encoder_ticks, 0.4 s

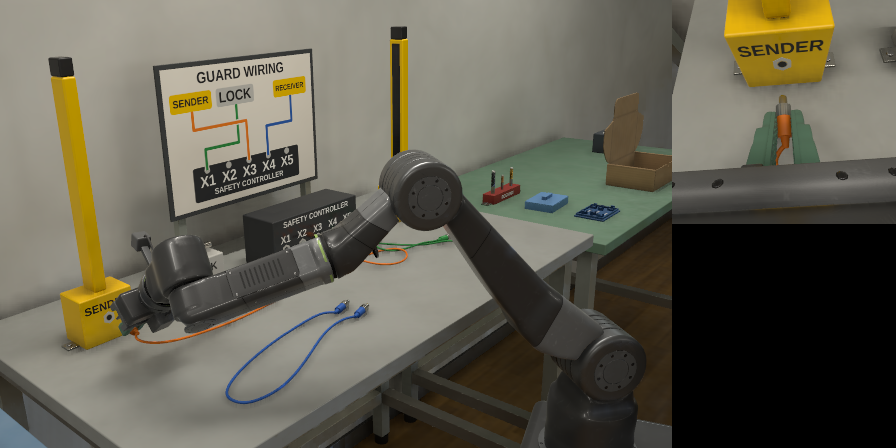R joints -36 51 54 -49 52 76, 776 295 54, 71 -22 -66, -30 -96 0, 13. Torso joints 261. Base. Camera 4 1111 569, 41 -86 -31, -91 -42 -3
1644,2630,2663,1493,2642,2914,13,261,0,0,2048

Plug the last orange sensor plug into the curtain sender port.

1646,2645,2647,1493,2648,2918,0,261,0,0,2048
